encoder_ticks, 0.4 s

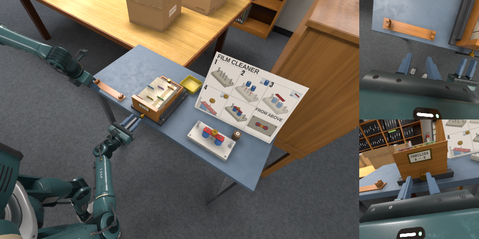R joints 27 6 -75 76 -70 -51 -77, 519 78 47, 96 28 -1, 28 -96 2, 36. L joints 96 64 -109 120 -113 72 76, 447 286 142, 31 9 -95, 26 -97 -1, 37. Torso joints 471. Base. Camera 330 -379 771, 41 37 -83, 75 -66 7
2357,2121,1200,2913,1251,1463,1169,36,3143,2776,812,3414,764,2871,2913,37,471,0,0,2048

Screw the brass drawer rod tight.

2390,2124,1163,2883,1269,1446,884,36,3143,2775,812,3413,764,2871,2913,37,471,0,0,2048
